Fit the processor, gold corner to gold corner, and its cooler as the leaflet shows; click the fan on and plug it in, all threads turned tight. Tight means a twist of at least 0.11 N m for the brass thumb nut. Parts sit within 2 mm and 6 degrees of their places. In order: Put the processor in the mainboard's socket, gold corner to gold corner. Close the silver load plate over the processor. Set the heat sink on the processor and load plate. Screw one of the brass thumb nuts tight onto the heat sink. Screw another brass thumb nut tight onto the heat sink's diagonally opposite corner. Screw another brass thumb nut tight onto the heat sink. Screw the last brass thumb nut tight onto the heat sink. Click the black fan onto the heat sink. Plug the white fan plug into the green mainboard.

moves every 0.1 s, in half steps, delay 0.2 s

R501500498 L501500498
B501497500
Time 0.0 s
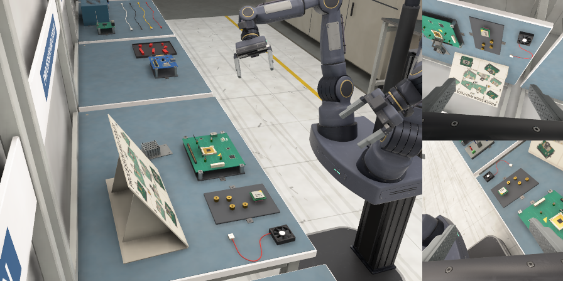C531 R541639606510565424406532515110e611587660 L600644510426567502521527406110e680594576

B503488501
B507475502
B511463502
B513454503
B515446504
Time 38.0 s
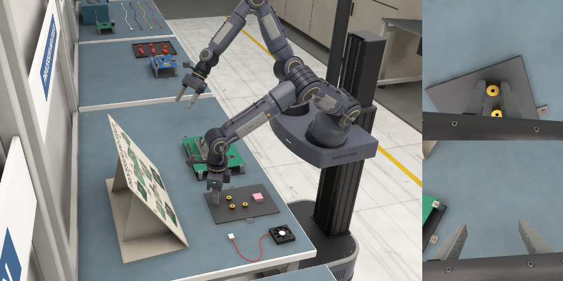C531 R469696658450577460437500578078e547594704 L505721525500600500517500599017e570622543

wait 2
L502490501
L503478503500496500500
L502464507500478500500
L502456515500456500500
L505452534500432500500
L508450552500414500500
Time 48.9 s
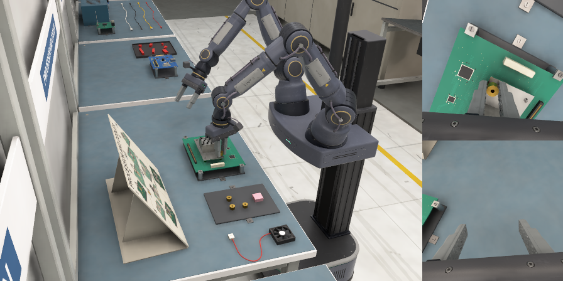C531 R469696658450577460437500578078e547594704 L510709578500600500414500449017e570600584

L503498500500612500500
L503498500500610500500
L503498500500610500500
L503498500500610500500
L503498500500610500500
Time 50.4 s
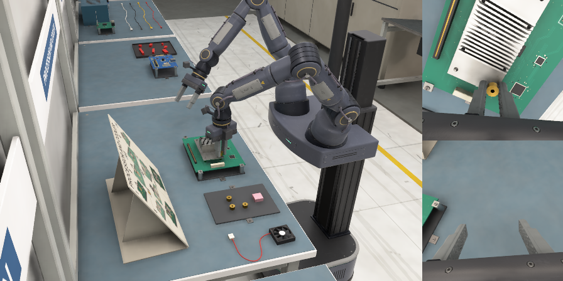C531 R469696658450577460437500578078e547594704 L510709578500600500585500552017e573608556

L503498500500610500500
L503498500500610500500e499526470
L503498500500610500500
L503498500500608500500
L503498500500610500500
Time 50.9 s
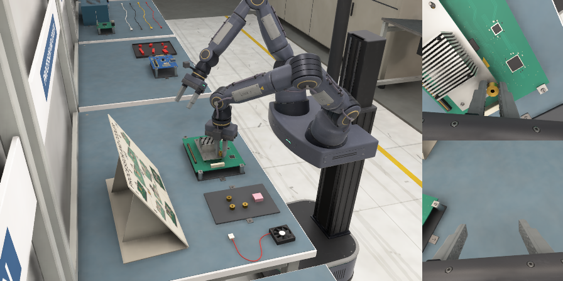C531 R469696658450577460437500578078e547594704 L510709578500600500588500452017e573614549

L503498500500604500500
L503498500500566500500
L503498500500522500500
hold
hold
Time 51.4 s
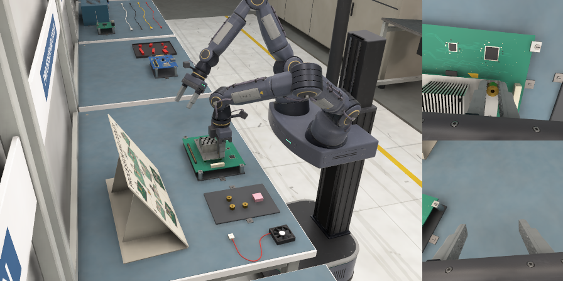C531 R469696658450577460437500578078e547594704 L510709578500600500526500404017e573619544

L503498500500500500510
L503498500500500500507
hold
hold
L502500501500492500500
L500500500500454500500
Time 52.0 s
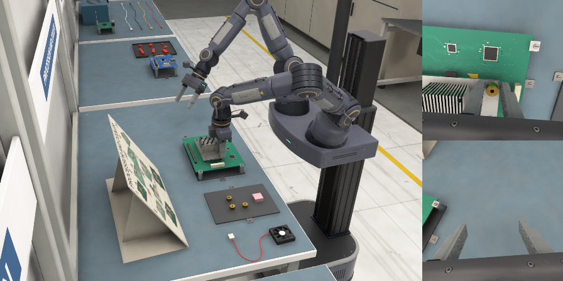C531 R469696658450577460437500578078e547594704 L510709578500600500526500403024e573619544

L500498500500412500500
L502498501500394500500e500482518
L503498500499390502500
L503498500499388502500
L502498501500390500500
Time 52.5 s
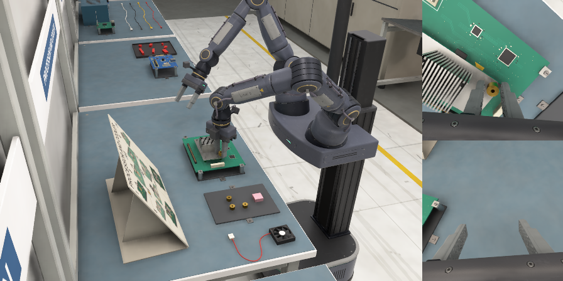C531 R469696658450577460437500578078e547594704 L510709578500600500579500439024e573616547

L502498501500388500500
L503498500500390500500
L503498500500392500500
L502498501500392500500e498488520
L502498501500390500500
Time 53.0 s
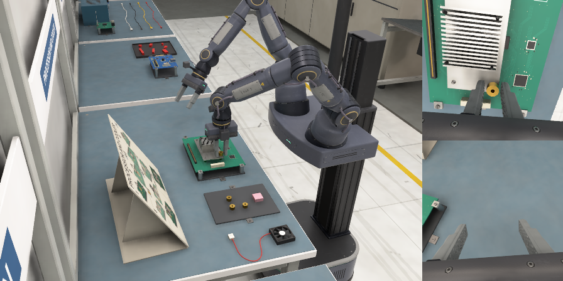C531 R469696658450577460437500578078e547594704 L510709578500600500592500539024e573610554

L503500500500390500500
L502498501500390500500
L502498501500390500500
L503498500500392500500
L503498500500390500500
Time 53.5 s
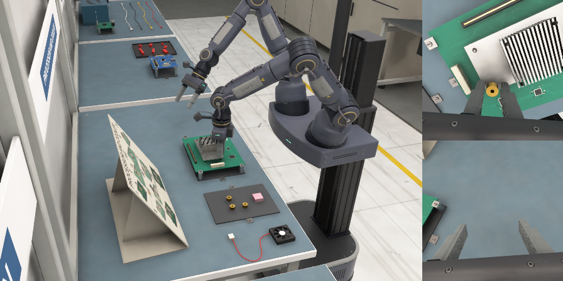C531 R469696658450577460437500578078e547594704 L510709578500600500512500599024e572606561

L503498500500392500500
L501498498500388500500
L501498498500390500500
L502500501500390500500
L502500501499390502500
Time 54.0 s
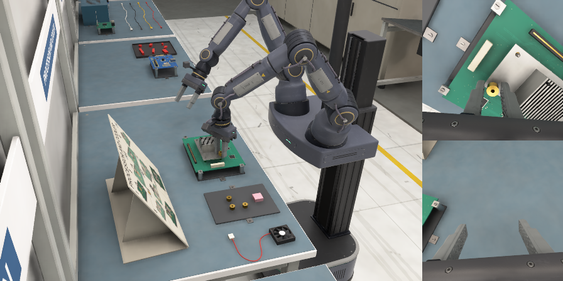C531 R469696658450577460437500578078e547594704 L510709578501600500420500560024e571602570

L503498500499390502500e495494530
L503498500500390500500
L503500500500392500500
L502498501500390500500
L503498500500398500500
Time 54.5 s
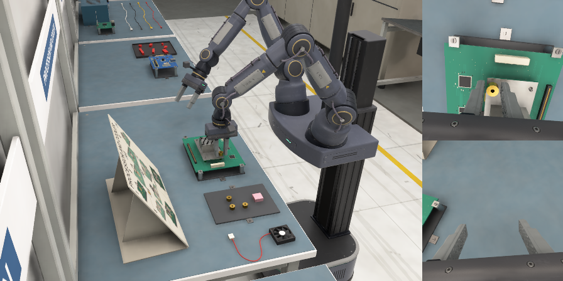C531 R469696658450577460437500578078e547594704 L510709578500600500408500462024e570600579

L503498500500436500500
L503500500500476500500
hold
L503498500500500500476
hold
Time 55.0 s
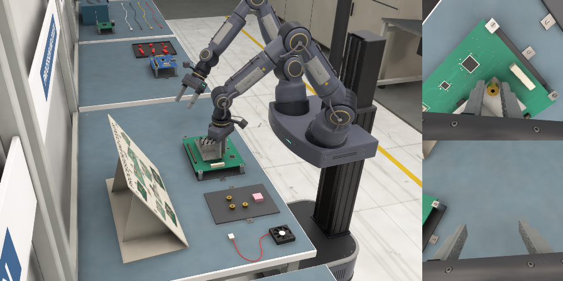C531 R469696658450577460437500578078e547594704 L510709578500600500446500416024e569600587

hold
hold
hold
hold
L502500501500508500500
L502500501500548500500
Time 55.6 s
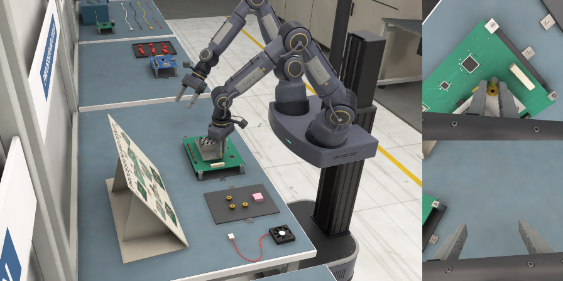C531 R469696658450577460437500578078e547594704 L510709578500600500446500416016e569600587

L502500501500588500500
L502500501502608501500
L502500501502610501500
L502500501500610500500
L502500501500610500500
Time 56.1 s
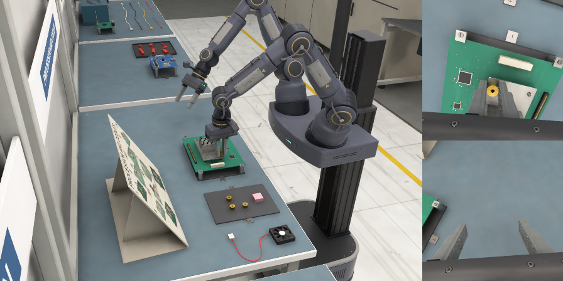C531 R469696658450577460437500578078e547594704 L510709578500600500406500467016e570600581

L502500501500612500500
L502500501500610500500e504514456
L503500500501610498500
L503500500501610498500
L503500500500608500500
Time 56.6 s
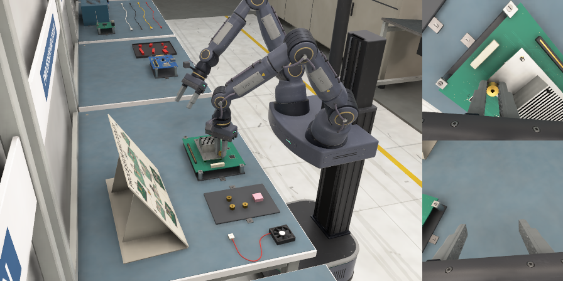C531 R469696658450577460437500578078e547594704 L510709578500600499425500566016e572602571

L503500500500612500500
L503500500500608500500
L503500500500610500500
L503500500500610500500
L503500500500612500500
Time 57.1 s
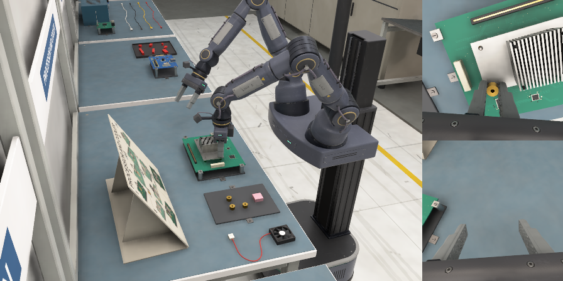C531 R469696658450577460437500578078e547594704 L510709578500600500518500598016e572605562

L503500500500608500500
L503500500500610500500
L503500500500612500500
L503500500500612500500
L503500500500610500500
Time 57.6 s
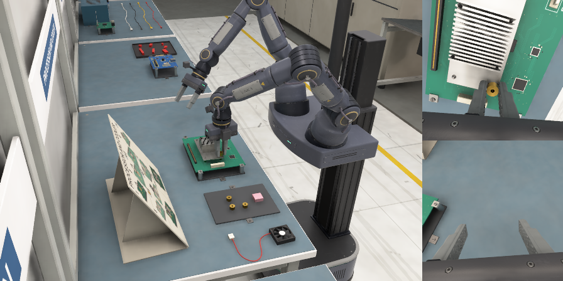C531 R469696658450577460437500578078e547594704 L510709578500600500594500533016e573609555

L501500498500610500500
L501500498500610500500e498526472
L501500498500610500500
L501500498500610500500
L501500498500602500500
